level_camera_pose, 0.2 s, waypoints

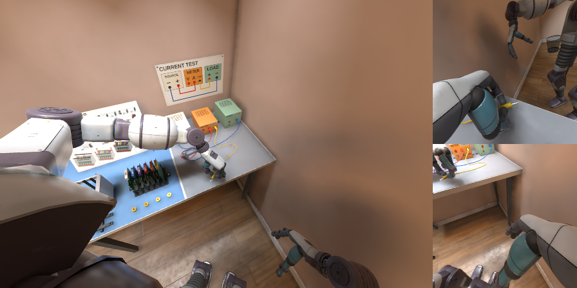R 256 744 53, -54 82 -18, 25 37 90, 119, tips 21 -14 152, 30 130 154, 6 130 154. L -10 696 375, -5 99 -14, -95 0 31, 0, tips 24 -43 132, 28 -69 135, 9 -54 79. Base. Head 19 49. Camera 723, 0 76 65, 100 0 0
R564686263446582482525537590119t500500500i500500500m500500500 L498674344495599486405500531000t500500500i500500500m500500500 B500500500 E500500

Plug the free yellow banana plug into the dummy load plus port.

R564686263446582481525537590119 L502668351490599489410495544000t501497499i500504499m500499499
